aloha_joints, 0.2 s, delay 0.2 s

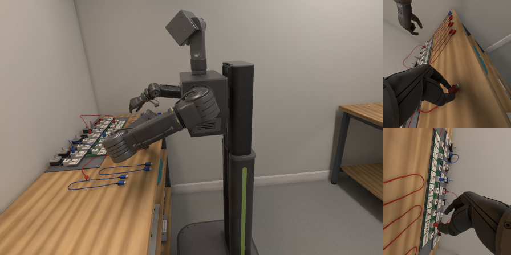R joints -42 61 45 132 42 -55 -23, 422 -464 139, 40 -60 -70, 84 55 1, 13, tips 13 21 105, 13 58 105, 5 36 63, -8 34 56, -18 33 50. L joints 69 6 -96 116 33 -70 46, 334 -156 34, 17 4 -98, -38 92 -3, 3, tips 13 -28 104, 13 -50 105, 6 -38 52, -9 -35 47, -18 -35 43. Torso joints 684. Base. Camera 156 930 526, -6 -93 -36, -99 9 -6
[1.200, 0.112, -1.680, 2.032, 0.580, -1.227, 0.795, 0.04, 0.013, -0.028, 0.104, 0.013, -0.050, 0.105, 0.006, -0.038, 0.052, -0.009, -0.035, 0.047, -0.018, -0.035, 0.043, -0.730, 1.060, 0.783, 2.310, 0.740, -0.963, -0.399, 0.17, 0.013, 0.021, 0.105, 0.013, 0.058, 0.105, 0.005, 0.036, 0.063, -0.008, 0.034, 0.056, -0.018, 0.033, 0.050, 0.684, 0.000, 0.000, 0.000]

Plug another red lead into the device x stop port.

[1.166, 0.083, -1.727, 2.002, 0.521, -1.219, 0.840, 0.00, 0.014, -0.038, 0.101, 0.014, -0.040, 0.102, 0.006, -0.038, 0.052, -0.009, -0.035, 0.047, -0.018, -0.035, 0.043, -0.730, 1.060, 0.781, 2.309, 0.739, -0.962, -0.398, 0.17, 0.013, 0.021, 0.105, 0.013, 0.058, 0.106, 0.005, 0.036, 0.063, -0.008, 0.034, 0.055, -0.018, 0.033, 0.050, 0.685, 0.000, 0.000, 0.000]
